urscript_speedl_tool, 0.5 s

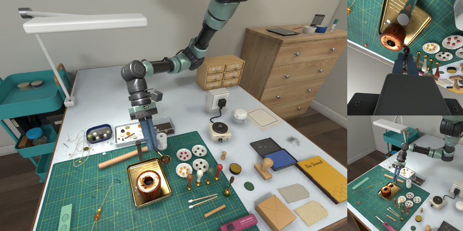R -68 422 373, 23 82 -52, 72 21 66, 7. Camera 554, 0 62 78, 100 0 0

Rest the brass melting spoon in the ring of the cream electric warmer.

speedl(in_tool([-0.033, 0.101, -0.001, -0.39, -0.14, -0.58]), a=5)
rq_move(255)
